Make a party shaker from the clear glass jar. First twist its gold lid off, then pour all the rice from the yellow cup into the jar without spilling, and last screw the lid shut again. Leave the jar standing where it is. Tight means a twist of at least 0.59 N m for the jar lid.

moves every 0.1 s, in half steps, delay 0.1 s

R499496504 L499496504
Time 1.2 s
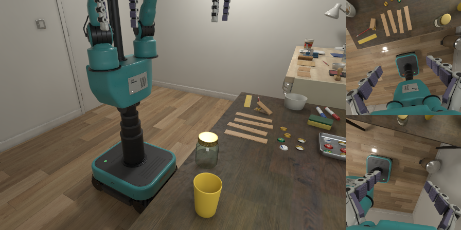C527 R461512422500600500449500414116e414437518 L550510486500600500449500414116e482448569

R499502504 L499502504
R499516504e503518495 L499516504e503520497
R498534502e503536495 L498536502e503538497
R498548502e503552495 L498550502e503554497
R500550502e502558498 L500550502e503560497
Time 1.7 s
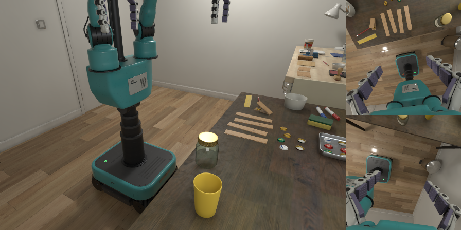C527 R461514422500600500449500414116e414439518 L550512486500600500449500414116e482450569

R500538502e502548498 L498538502e503550497
R499520504 L499520504
hold
hold
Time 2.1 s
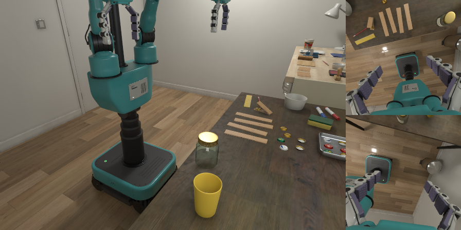C527 R461522422500600500449500414116e414447518 L550520486500600500449500414116e482458569

hold
hold
R506502501500504500500 L497504497498500498500
R516510498500508500497 L493514489497502497500
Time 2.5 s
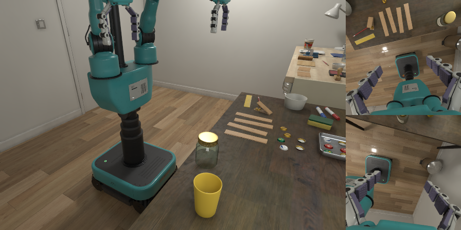C527 R461522422500600500449500414116e414447518 L550520486500600500449500414116e482458569

R531524493500520500500 L488532474494506493500
R546536487500532500495 L482552457493510487500
R564552482500550500500 L474574438487514480500
R577564477500566500496 L466590424481520471497
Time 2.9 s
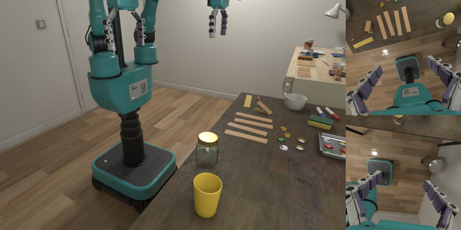C527 R465525421500600500442500419111e416448515 L549524482503600498447500415116e481458569

R590574473498588500500 L462604412474526465500
R600582471498606500497 L460612404468530460496
R606586470498620498500 L459616401462534457500
R608588470500628498500 L457616399457536456500
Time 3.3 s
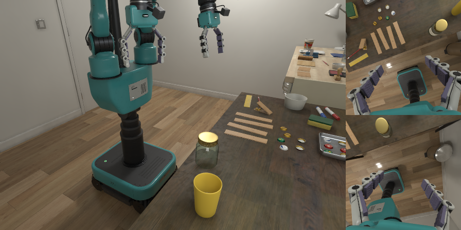C527 R480539416499600500410499457104e423450505 L543543467521596483435501424112e476457568

R606586470500632498497 L457616399453538457500
R604584470500634498494 L454614398450538460500
R604584470500634500500 L454614398448538462500
R606586470498634500496 L454616398447536465497
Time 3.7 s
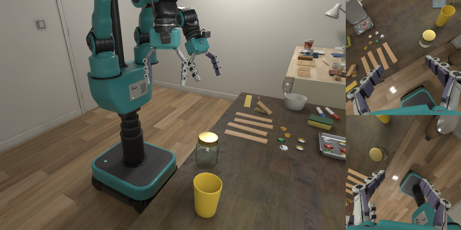C527 R497553411499600500404499527098e435457493 L536562450536581454421500438112e474459562

R608588470498632500500 L455616399448536469500
R608590470498626498500 L453616400451534472500
R604586470498614498500 L458612403456530477500
R596580472500598498496 L462608406461526482500
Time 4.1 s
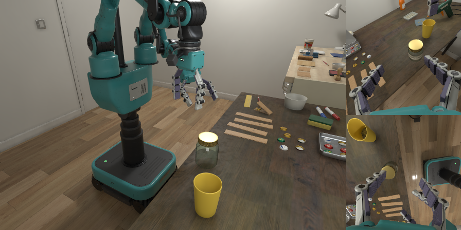C527 R514567405499600500445499584094e447468482 L529581433537558428411500455109e478471546

R585568477500578498500 L473596416471518488500
R569556480500560498500 L486580427480512492497
R553540488498540498500 L496558446
R535526492498524498500 L500536463496504499500
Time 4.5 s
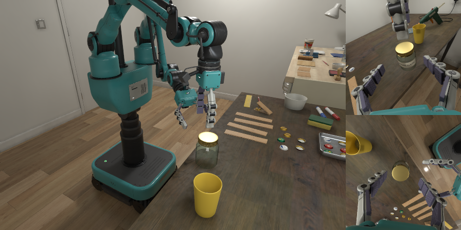C527 R526578401499600501482499598090e458481475 L525595421533544417407500463106e482492531

R520512498498512498500 L501518479
L500506492
R502498502
hold
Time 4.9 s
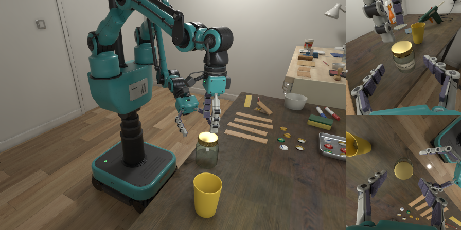C527 R531582400500600500493500600090e461486473 L526600416532542415406500465106e483499527

R498496502500500500500
hold
R498496502
hold
R499492504 L499492504
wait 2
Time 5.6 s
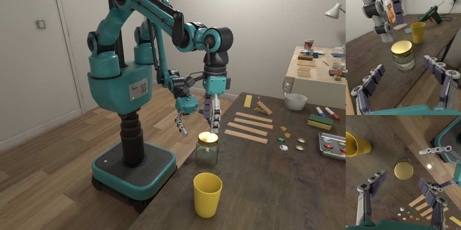C527 R531582400500600500493500600090e461486473 L526600415532542415406500465106e483499527

hold
hold
R498504502 L503504493
R499512504 L506512480
R499524504 L514530460
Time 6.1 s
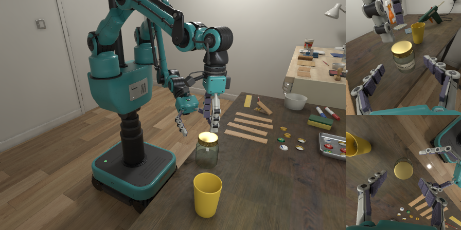C527 R531582400500600500493500600090e461486473 L526600415532542415406500465106e483499527

R498534502500500500497 L518544445
R498542502 L523552437
R498544502 L521550438
R499540504500500500496 L518540451
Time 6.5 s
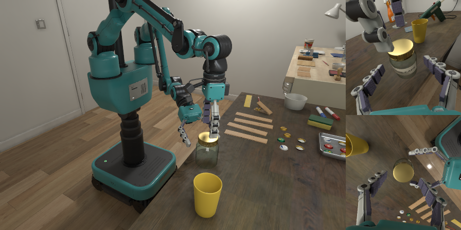C527 R531588400500600500493500600087e462488472 L529607406532542415406500465106e484508524

R499536504500500500497 L512528464500500500460
R499528504 L508514480500500500460
R498522502 L504504491500500500460
R498512502 L502498498500500500474
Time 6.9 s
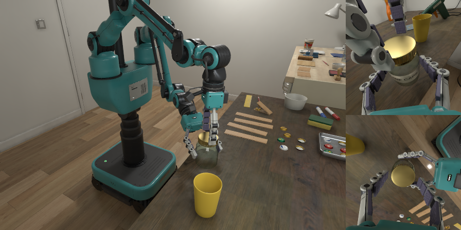C527 R531593400500600500493500600084e463490471 L531612400532543415406500465090e485517522

L500498502
hold
R500498502500500498470
hold
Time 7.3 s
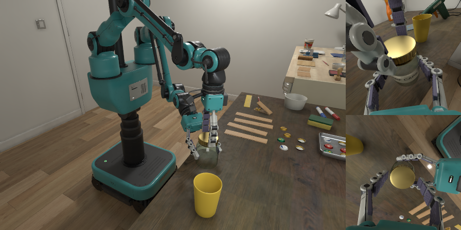C527 R531595400500600500493500600084e463491471 L531612400532542415406500465077e485517522

hold
R498496502
hold
hold
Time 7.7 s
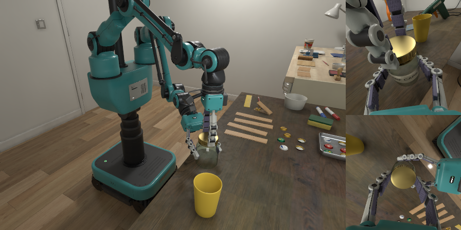C527 R531595400501600500493500600066e463491471 L531612400532542415406500465077e485517522

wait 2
R499496504500492502500
R499496504500480502500
R499496504500462502500
R499496504500446500500
R497496505500430502500
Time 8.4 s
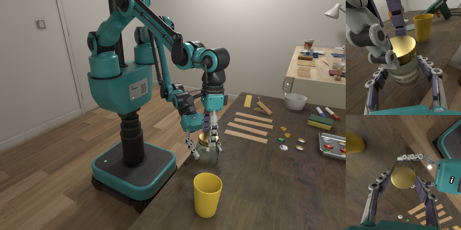C527 R531595400500600500487500599066e463491471 L531612400534542416407500462077e485517521

R497496505500420502500
R497496505500402502500 L498498500500506500500
R497496505500386502500
R499496504500370502500
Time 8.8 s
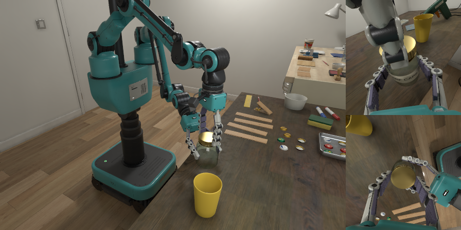C527 R531595400500600500457501590066e463491471 L531612400534542416407500463077e485517521

R499496504500364502500
R499496504500358502500
R499496504500358500500
R499496504500356500500
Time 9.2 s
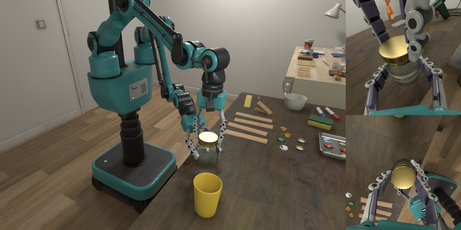C527 R531595400500600500406500534066e463491471 L531612400532542415407500464077e485517522

R499496504500356500500
R499496504500356502500
R499496504500356500500
R499496504500356500500
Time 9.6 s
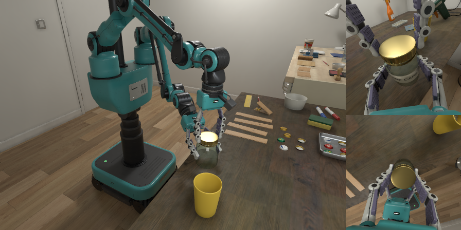C527 R531595400500600500405500468066e463491471 L531612400532542415407500464077e485517522

R499496504500356500500
R499496504500358500500
R501498504500358500500
R501498504500356500500
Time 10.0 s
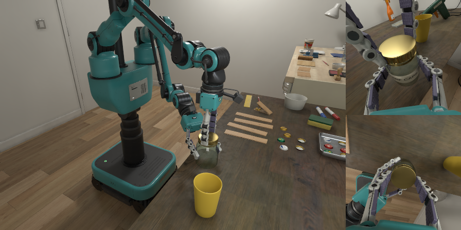C527 R531595400500600500464500407066e463491471 L531612400532542415407500464077e485517522

R501498504500356500500
R499498504500356500500
R499498504500356500500
R499498504500356500500
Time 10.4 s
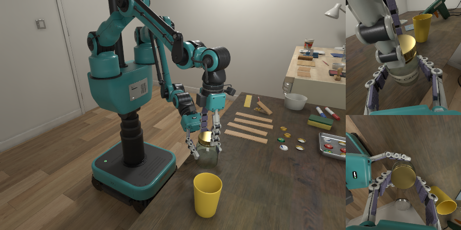C527 R531595400500600500539500408066e463491471 L531612400532542415407500464077e485517522

R499498504500356500500
R499498504500358500500
R499496504500360500500
R499494504500370500500
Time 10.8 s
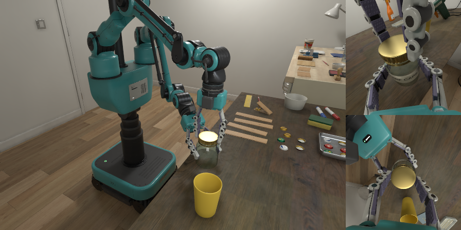C527 R531595400500600499592500462066e463491471 L531612400532542415407500464077e485517522

R499492504502384500500
R499492504502410500500
R499490504500436500500
R499492504500464500500
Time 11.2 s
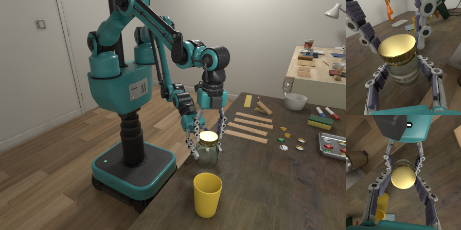C527 R531595400500600500598500520066e463491471 L531612400532542415407500464077e485517522

hold
hold
hold
hold
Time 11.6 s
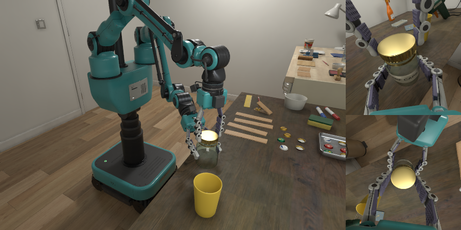C527 R531594400500600500592500540066e463490471 L531612400532542415407500464077e485517522

R498486502
R498476502 L500498500500500500530
R498456498
R492442492500502500500
R475448461500512500500
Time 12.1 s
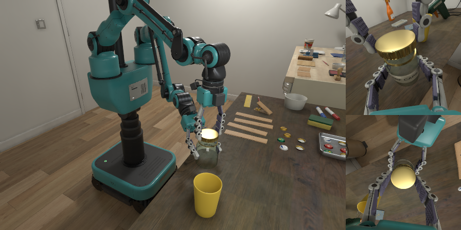C527 R531591400500600500591500540066e462489472 L531613400532543415407500464081e485517522

R456466430500524500500 L499494504
R442496405500540500500 L496490509
R438526397500552500500 L492482520
R445564412498560500500 L484466538
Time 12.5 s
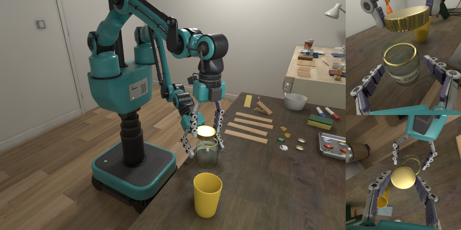C527 R526586391500600501595500531066e459490468 L531612400532542415407500464107e485517522

R458596434498562500500 L474448559
R472618457498552500500 L451436575
R482624475498538500500 L425434578
R489612486498522500500 L391450562
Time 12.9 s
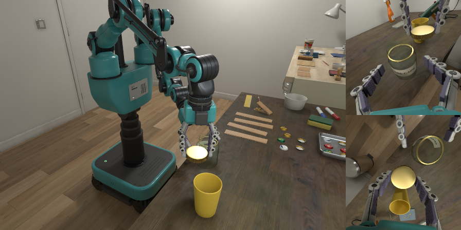C527 R518599379500600501600500499066e458502460 L528606408532542415407500464107e484507524

R493594495 L368470540
R496568499 L351490519
R498546500 L344500509
R500524502 L343504503
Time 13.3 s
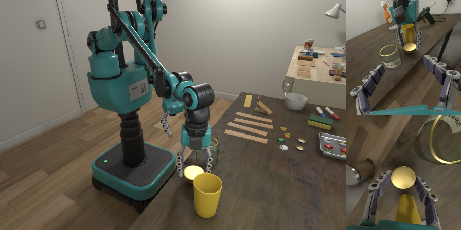C527 R517615377500600500599500489066e460512457 L509601415532543415407500464107e474498525

L345504502
L359504501
L377502501
L408500502
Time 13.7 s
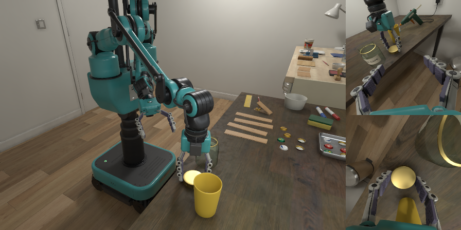C527 R517619377500600500599500489066e460515456 L485602415532542415407500464107e460497523

L437500502
L466498502
L484498502
hold
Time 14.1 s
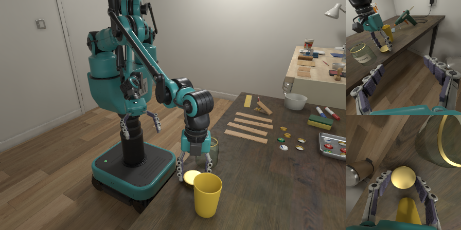C527 R517619377500600500599500489066e460515456 L473603415533542415407500464107e453498523

R498496502
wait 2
R498498502
R498502502
R498508502
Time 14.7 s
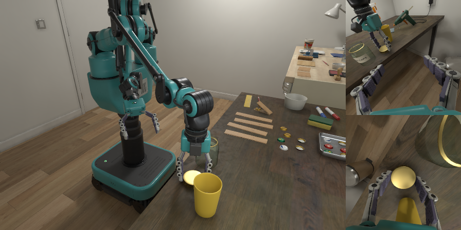C527 R517619377500600500599500489066e460515456 L472603415532542415407500464107e453498523

R500510502
R498496502
hold
hold
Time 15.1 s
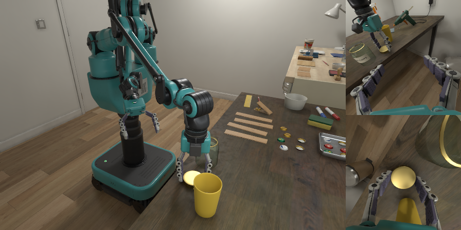C527 R517620377500600500599500489066e460516456 L472602415532542415407500464107e453498522

hold
hold
hold
R500496502500500500519
hold
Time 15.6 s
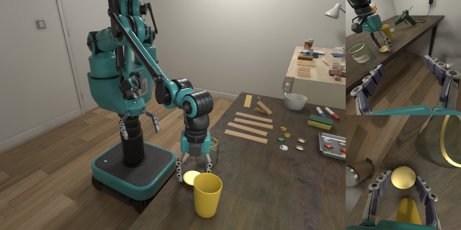C527 R517620377500600500599500489066e460515456 L472603415532542415407500464107e453498523

hold
hold
R498494502
R498484502
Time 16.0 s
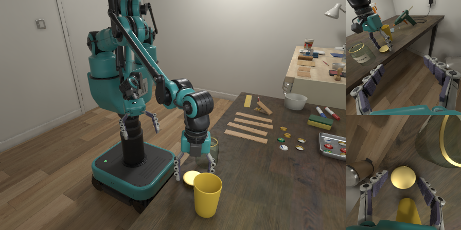C527 R517620377500600500599500489085e460516456 L472603415532543415407500464107e453498523

R498470502
R498444502
R495424503502504500500
R479422507510522498500
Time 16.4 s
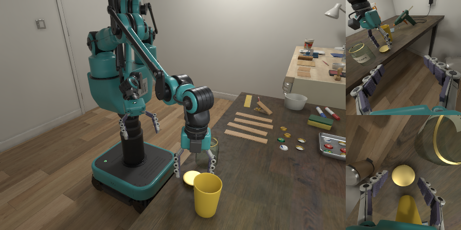C527 R517616377500600500599500489085e460513456 L472603415532542415407500464107e453498523

R463438508519544494500
R454462506530568489500
R457484501537584483500
R466496495542592478500
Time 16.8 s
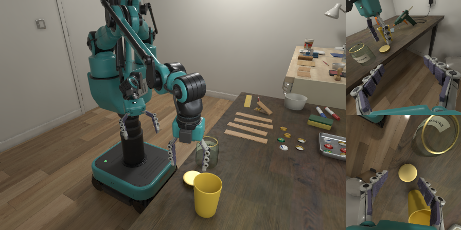C527 R513606377503600508596499471085e456507456 L472603415532542415407500464107e453498523

R475500489541596472504
R482500484538598467500
R485500479532598462506
R490498476525598457500
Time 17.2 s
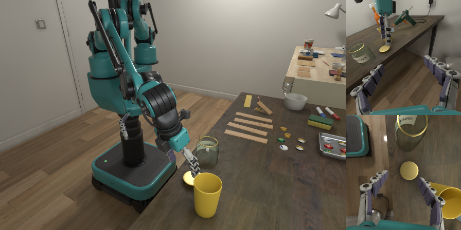C527 R508607375528593523564499423089e448509450 L472603415532543415407500464107e453498523

R492498473520598454500
R495496470514598452500
R495496468507598451504
R496496466501596451500
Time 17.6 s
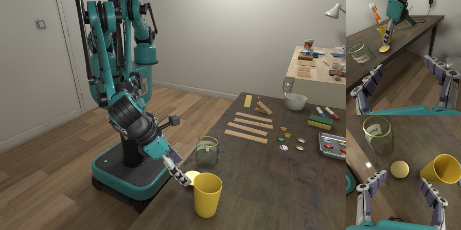C527 R507607371556582511521499402091e439504449 L472603415532542415407500464107e453498523

R494496464496594454500
R496496464491584459500
R494496466488572466500
R496496474488552476500
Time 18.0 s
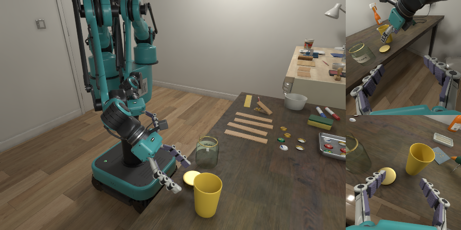C527 R507608365572565477470500405095e436499450 L472603415532542415407500464107e453498523

R496496482492536483500
R498496490
hold
R500496500498504498500
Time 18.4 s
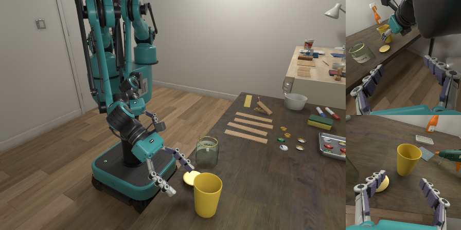C527 R506608361571555456447501415095e438500450 L472603415532543415407500464107e453498523

hold
hold
hold
R509498494
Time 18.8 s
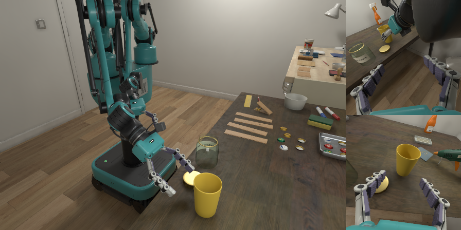C527 R506608361571554455446500416095e439500450 L472603415532543415407500464107e453498523

R522504487
R543510474
R563518461
R572520457
